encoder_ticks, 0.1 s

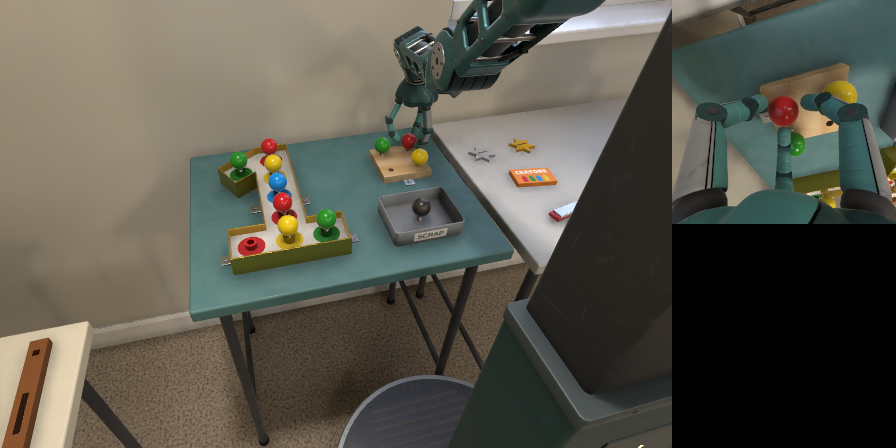R joints 6 38 42 -26 -55 -130, 602 -83 57, -7 6 -100, -70 70 9, 46, tips 0 -31 152, 27 16 153, -27 16 153. Torso joints 724. Base. Camera -258 323 637, 71 -18 -68, -25 -97 -1
2112,2482,2529,1751,1419,564,46,0,-31,152,27,16,153,-27,16,153,724,0,0,2048

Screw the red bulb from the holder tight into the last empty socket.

2112,2487,2505,1743,1437,575,45,0,-31,152,27,15,153,-27,15,152,724,0,0,2048
